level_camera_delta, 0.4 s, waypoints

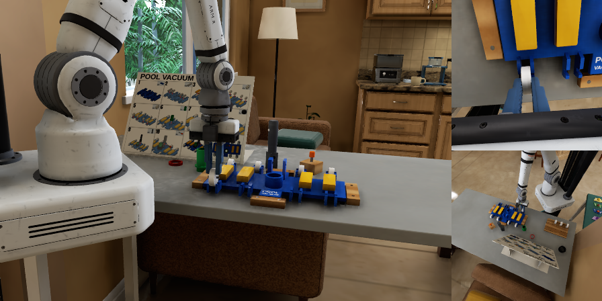R -23 281 936, 0 100 0, 97 0 -25, 13. Base. Camera 1169, 1 24 97, 100 -2 0

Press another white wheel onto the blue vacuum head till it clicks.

R500523500500500500487 B500500500
